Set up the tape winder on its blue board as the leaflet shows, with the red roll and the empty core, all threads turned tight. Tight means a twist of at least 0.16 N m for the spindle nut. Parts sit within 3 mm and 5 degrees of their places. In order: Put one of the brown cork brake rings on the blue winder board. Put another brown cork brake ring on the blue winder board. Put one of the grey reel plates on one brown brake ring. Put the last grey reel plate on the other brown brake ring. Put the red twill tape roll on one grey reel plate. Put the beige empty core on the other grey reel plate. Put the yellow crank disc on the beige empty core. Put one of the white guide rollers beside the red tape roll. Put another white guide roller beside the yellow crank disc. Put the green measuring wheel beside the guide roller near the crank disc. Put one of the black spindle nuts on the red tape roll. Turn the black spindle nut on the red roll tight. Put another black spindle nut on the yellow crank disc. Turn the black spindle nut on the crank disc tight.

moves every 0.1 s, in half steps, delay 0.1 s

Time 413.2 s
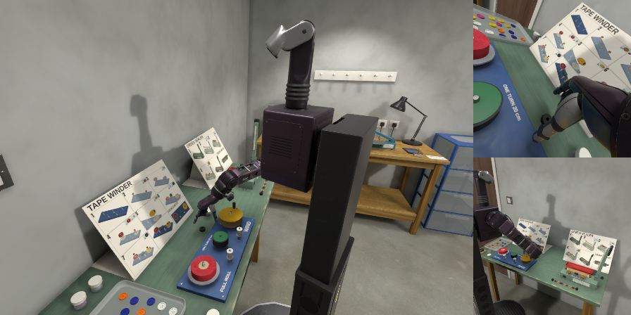C522 R469654448497599488404494473054t512494605i512585605m506536562r492534555l482533550e548605499

R478510519514472498500
R484508515512478497500
R488504512510482498500
R492502507507490499500
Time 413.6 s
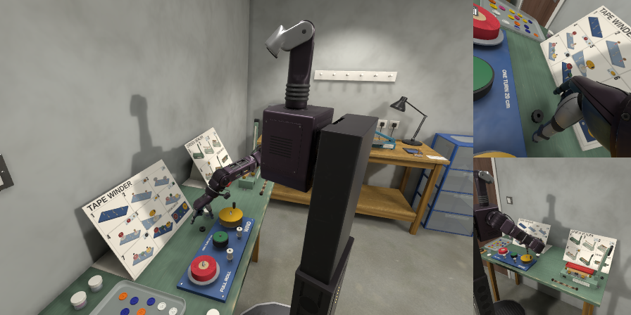C522 R466657452500600498410499456054t512494605i512585605m506536562r492534555l482533550e540598502

hold
hold
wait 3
R501500494500498500500
hold
